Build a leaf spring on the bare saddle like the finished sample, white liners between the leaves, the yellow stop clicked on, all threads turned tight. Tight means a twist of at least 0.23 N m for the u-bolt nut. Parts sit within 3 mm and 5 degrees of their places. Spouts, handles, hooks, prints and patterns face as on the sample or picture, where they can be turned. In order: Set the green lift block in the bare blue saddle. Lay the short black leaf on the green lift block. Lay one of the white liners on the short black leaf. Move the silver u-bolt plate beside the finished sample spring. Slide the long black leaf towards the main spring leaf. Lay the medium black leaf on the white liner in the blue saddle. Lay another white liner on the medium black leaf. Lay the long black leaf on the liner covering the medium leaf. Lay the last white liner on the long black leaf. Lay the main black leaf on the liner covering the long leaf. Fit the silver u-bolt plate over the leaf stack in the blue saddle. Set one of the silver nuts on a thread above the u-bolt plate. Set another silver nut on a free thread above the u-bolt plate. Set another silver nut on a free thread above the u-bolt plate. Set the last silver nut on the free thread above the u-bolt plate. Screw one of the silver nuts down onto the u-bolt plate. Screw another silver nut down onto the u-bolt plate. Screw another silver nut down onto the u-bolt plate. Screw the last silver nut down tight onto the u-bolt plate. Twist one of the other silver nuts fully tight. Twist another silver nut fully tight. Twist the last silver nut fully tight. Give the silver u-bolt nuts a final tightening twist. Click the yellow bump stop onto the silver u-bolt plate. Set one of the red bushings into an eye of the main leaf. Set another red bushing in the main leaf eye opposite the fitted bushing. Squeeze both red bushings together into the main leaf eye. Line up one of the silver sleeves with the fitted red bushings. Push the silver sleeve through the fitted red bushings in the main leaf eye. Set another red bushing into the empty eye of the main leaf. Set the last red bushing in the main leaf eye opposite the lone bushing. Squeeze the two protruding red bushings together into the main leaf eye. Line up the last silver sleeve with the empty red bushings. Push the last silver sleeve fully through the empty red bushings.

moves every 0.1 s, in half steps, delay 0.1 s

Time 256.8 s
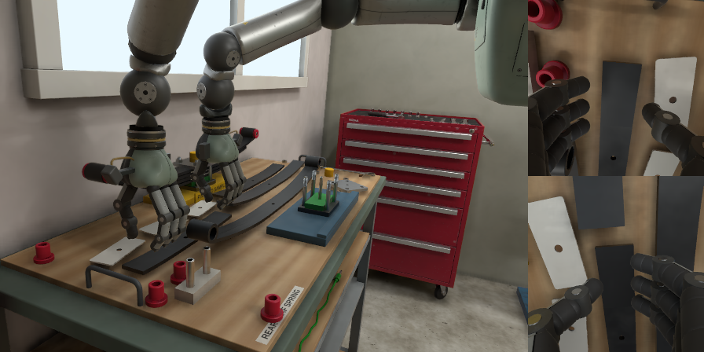C515 R473566459502600504591500460019t500483643i523520646m500519646r477519646e535460480 L452566407501600494409503540050t500535645i523467646m500467646r477467646e484456356

Rt500513495i500492498m500492498r500492498
Rt500498501i500499500m500499500r500500501
R503502501t500504500i500497500m500498500r500498500 L503500501
R505510502t500492503i500503501m500503501r500504501 L503504503
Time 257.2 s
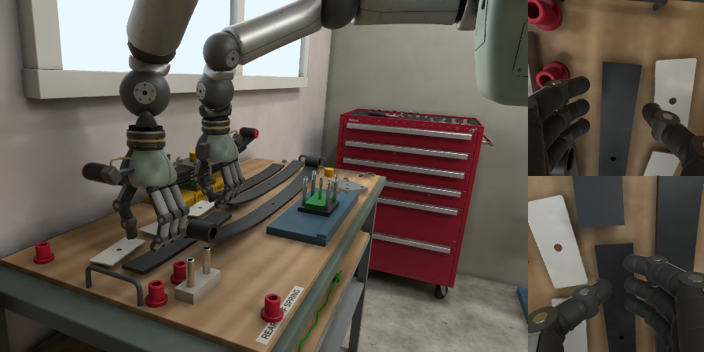C515 R473566459502600504591500460014t500485643i523517646m500517646r477517646e535460480 L452566407501600495409503540050t500535645i523467646m500467646r477467646e484456356

R505520502498500501500i500502501 L502510505499500503500
R503528503496502502500m500502501 L502516505497500503500
R503532503495502502500 L502516505
R505532502495500502500 L502510504498500501500
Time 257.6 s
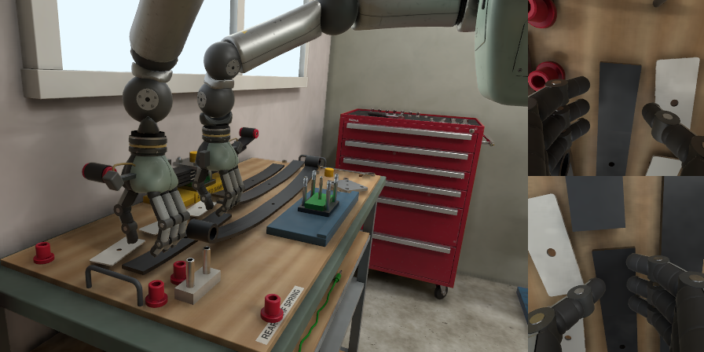C515 R473572459501600502591500459021t500480644i523519646m500519646r477519646e535465481 L451569408500600493409503540050t500535645i523467646m500467646r477467646e484458358

R505526502 L503504501498500501500
R504518498499500503500
R504518498t500499501
hold
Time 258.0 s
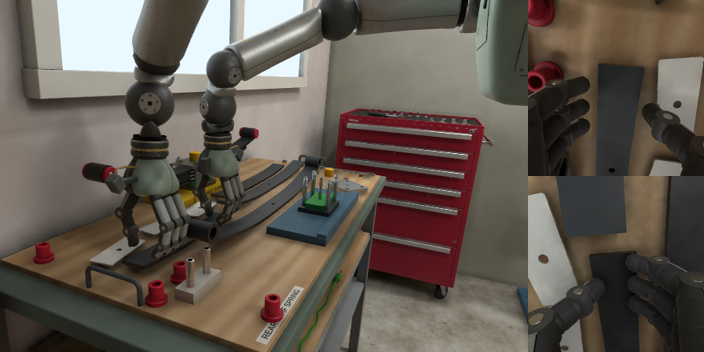C515 R474574459500600501591500459021t500480644i523518646m500519646r477519646e536466481 L452570407499600493408502540050t500535645i523467646m500467646r477467646e484459359

hold
Rt500503499i500499500m500498500r500499500
Rt500506498i500498499m500497499r500497499
Rt500507497i500497499m500496499r500496499 L499500503
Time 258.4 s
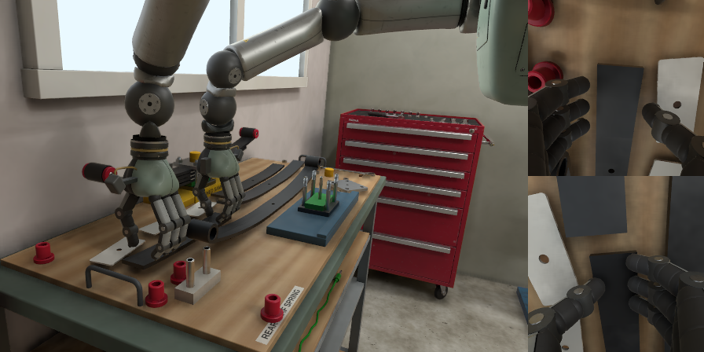C515 R473574459500600500591500459019t500481644i523518645m500518646r477519646e536467481 L452570408500600493409503540050t500535645i523467646m500467646r477467646e484459359

Rt500507498i500497500
R504514500m500497500r500497500
hold
Rt500492503i500505503m500504502r500503502
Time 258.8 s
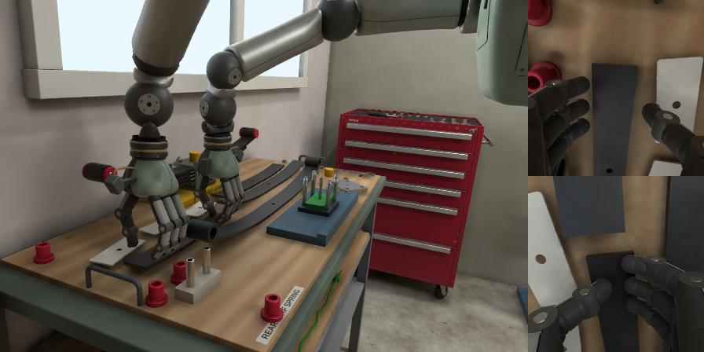C515 R474574459501600500591500459010t500488642i523514644m500515644r477516645e536467481 L451570408500600493409503540050t500535645i523467646m500467646r477467646e484459359

Ri500506503r500504502
Ri500507504m500506503r500505503 L500502500
Rt500492503i500507504r500505503 L504512498
Rt500492503i500507504m500505503 L507524497500498500500
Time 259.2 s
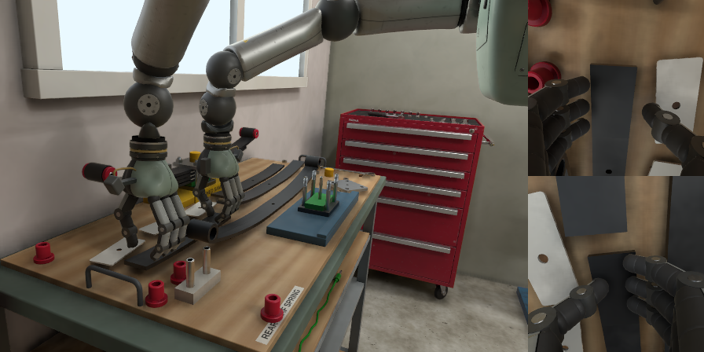C515 R473574459500600500591500459017t500482644i523516646m500517646r477518646e536466481 L452571408500600493409503540050t500535645i523467646m500467646r477467646e484460359

Ri500507503m500505502 L506524495
Rt500494502i500508503m500505502r500504502 L502516499
Rr500504502
Rt500494502i500508503m500505502 L503502501
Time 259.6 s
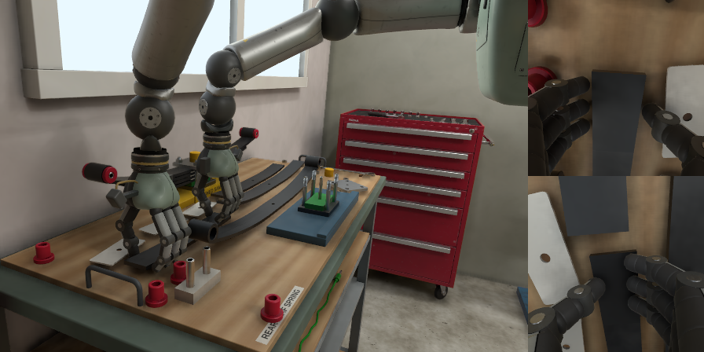C515 R473574459500600500591500459021t500479645i523517646m500518647r477518647e536466481 L452575407500600493408503539050t500535645i523467646m500467646r477467646e485462359

Rt500497501i500509503m500505502 Lt500499500i500501500m500501500r500501500
Rt500502499 Lt500495500i500505500m500505500r500504500
Rm500505502r500504502
Rt500503499i500509503 Lt500495500i500505500m500505500r500504500
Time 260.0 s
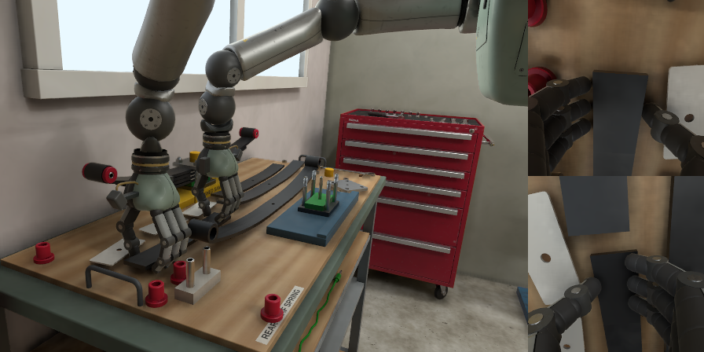C515 R473574459500600500591500459023t500477646i523517646m500518647r477519647e536466481 L452576407500600493408503539044t500532645i523470646m500470646r477470646e485462359

Rm500506501 Lt500501500i500505500m500505500r500504500
Ri500510502 Lt500501500i500499500m500499500r500504500
Li500499500m500499500r500504500
Ri500510503r500505501 L501498502t500499500i500501500m500501500r500499500
Lt500489498i500507499m500506499r500504499
Rm500504501 Lt500479494i500512498m500511498r500509498
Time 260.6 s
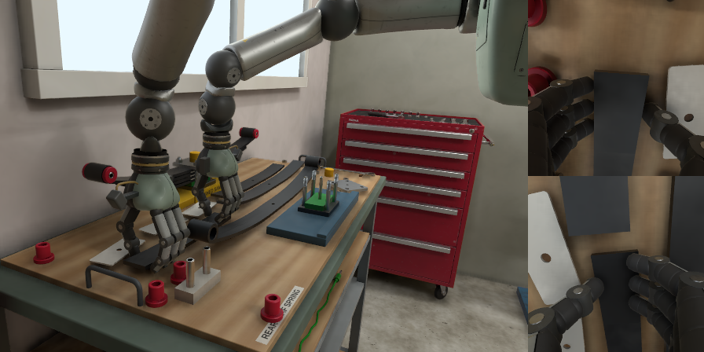C515 R473574459500600500591500459024t500479645i523519646m500520647r477519647e536466481 L452576407500600493408503539044t500533645i523472647m500472647r477472646e485462359

Lt500472490i500515496m500514496r500514496
Rm500503502 Lt500474491m500514496
Rr500504502 Lt500473491i500515496m500515496r500515496
Lt500474491
Rm500502502
hold
hold
Ri500510503m500502501 L503496501
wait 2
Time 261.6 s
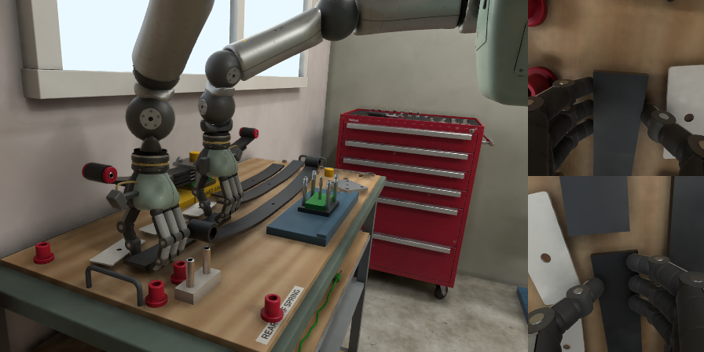C515 R473574459500600500591500459023t500479645i523519646m500520647r477519647e536466481 L452576407500600493408503539039t500530644i523473647m500474646r477474646e485462359

R508508498t500499499i500511503m500503501r500506501 L503496501
R508500498t500495500i500516503m500507501r500510501 L503492503498500501500
R507490497496500502500t500492500i500520502m500512501r500515501 L502474505491500504500
R504482494493500503500t500489501i500523501m500513500r500517500 L502454510484502507500
R501482493491500504500t500489500i500508498m500509499r500509499 L503448512482502508500
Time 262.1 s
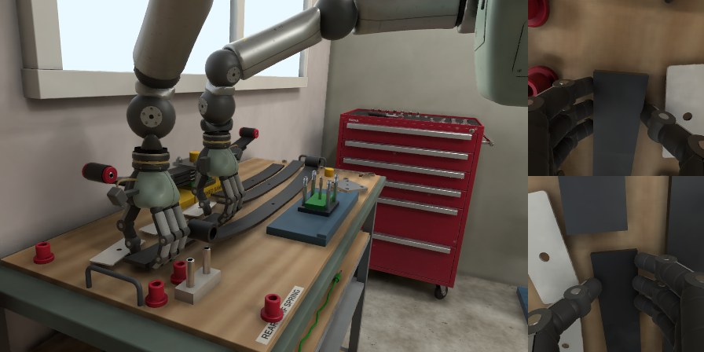C515 R473573459500600499591499459036t500474645i523534649m500528648r477530648e536465484 L452573407498599488408503540039t500530644i523474647m500474646r477474646e485459363

R499488489489500505500i500498498r500502499 L503448512483500510500
R498492486486500504500i500494498m500501499 L503462507488500508500
R496492486486500504500 L502476504493500503500
R499494487488500503500i500497500 L503488501
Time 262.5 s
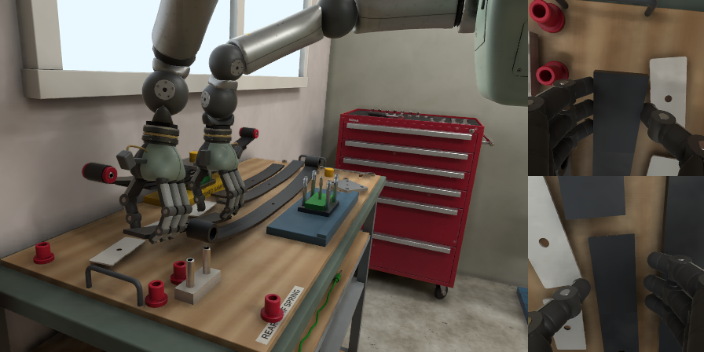C515 R472570456497599490591498459051t500465645i523536647m500534647r477535647e537464488 L452564409492597477408502540039t500530644i523474646m500474646r477474646e486455369

R498494490488500503500r500499500 L503494501498500501500
R500494491i500499500
R502496495495500502500
hold
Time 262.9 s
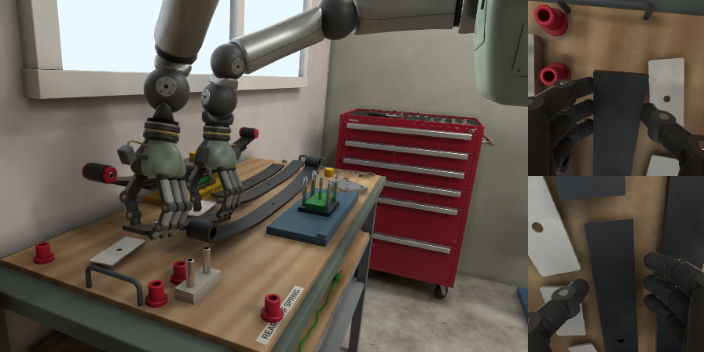C515 R471569453495598483591497459051t500465645i523534647m500534647r477534647e538465490 L452563409492597476408503540039t500530644i523474646m500474646r477474646e486455370

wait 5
R504498500 L504496500
hold
hold
R501510497500498500500
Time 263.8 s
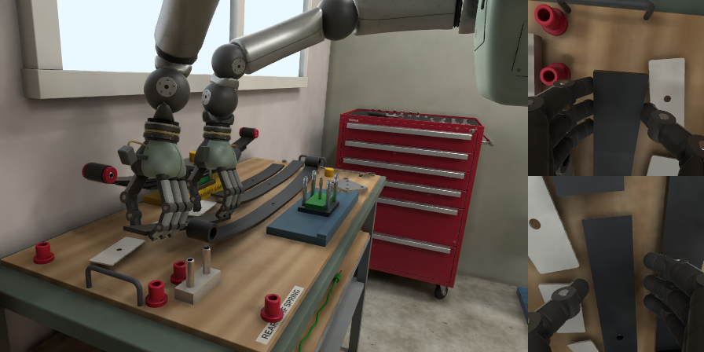C515 R471569453495598482591497459051t500465645i523534647m500534647r477534647e538465491 L452564409492597476408503540039t500530644i523474646m500474646r477474646e486455370

R498524496498498501500
R500524496
R502516499
hold
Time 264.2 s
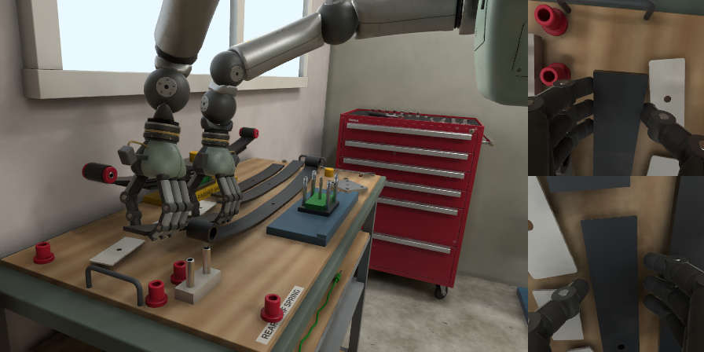C515 R470574452495598481592497460051t500465645i523534647m500534647r477534647e538469488 L452564409492597476408503540039t500530644i523474647m500474646r477474646e486455370

R504500500
Rt500502500i500498500m500498500r500498500
Rt500505500i500495500m500495500r500495500
Rr500495500
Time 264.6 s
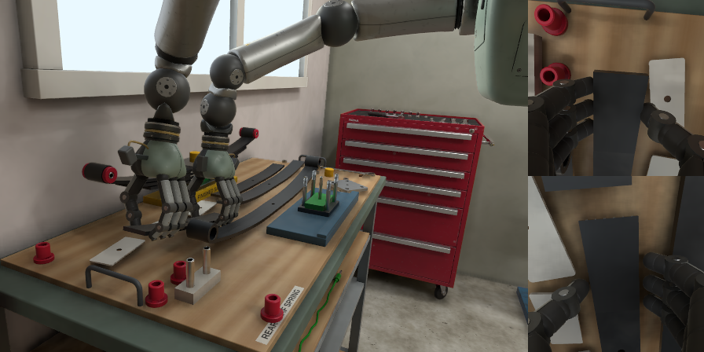C515 R470575452495598481592497460048t500466645i523532647m500532647r477533647e538469488 L452564409492597476408503540039t500530644i523474646m500474646r477474646e486455370

Rt500505500i500495500m500495500r500495500
Rt500505500i500495500m500495500r500495500
Rt500500499i500495500m500499500r500495500
Rt500505499i500498500m500498500r500497500
Rt500516495i500493498m500493498r500493498
Rt500526492i500489497m500488497r500489497
Rt500528490i500487496m500486496r500486496
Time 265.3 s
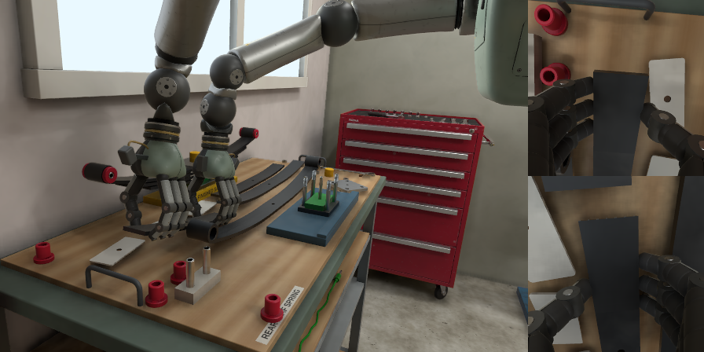C515 R470575452495598481592497460039t500471645i523528646m500528646r477528647e538469488 L452564409492597476408503540039t500530644i523474647m500474646r477474646e486455370

Ri500486496m500485496r500485496
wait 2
R504472500 L503470501e502482504
R508448503 L508444503e502466499
R524436513503500501500 L526438513503500501500e502462495
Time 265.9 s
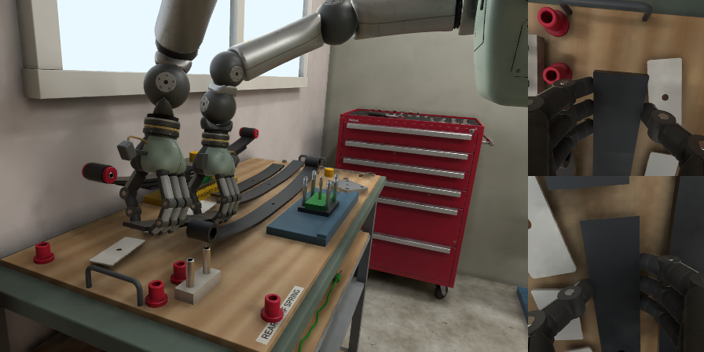C515 R470570452495598481592497460039t500471645i523528646m500528646r477528647e538465490 L452558409492597476408502540039t500530644i523474646m500474646r477474646e486451369

R547438527504500498500 L547448525504500498500e505462506
R566450538505500498500 L565462536505500498500e507466515
R576464547505500498500 L575476545505500498500e506482517
R581472547505500496500 L578484546507500497500e504492514
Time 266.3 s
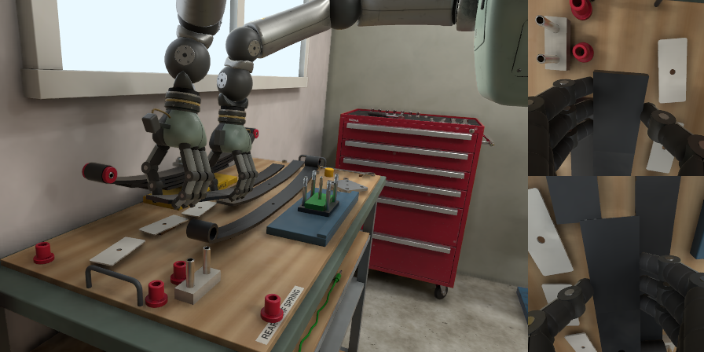C515 R483560460496599485592498460039t500471645i523528646m500528646r477528647e545456505 L465550416493598479409502540039t500530644i523474647m500474646r477474646e487444369

R579470548505500496500 L578484546507500497500e507484521
R578470546507500497500e540468554 L577482544507500497500e511476530
R580470545507500497500e542468549 L580480545507500497500e510486531
R583470546506500495500e546472547 L583482546507500497500e506498528
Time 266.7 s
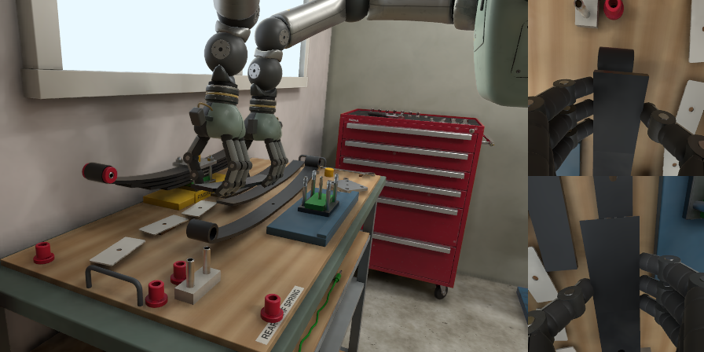C515 R500554471498599490591498459039t500471645i523528646m500528646r477528647e555449519 L482547426495599484409502541039t500530644i523474646m500474646r477474646e489439374

R581470547506500495500e548476546 L581484547507500497500e508502532
R580470545507500497500e551478545 L579484548507500497500e510496531
R580470545505500498500e554478541 L578482546507500497500
R579470543505500496500e554476537 L578482546507500497500
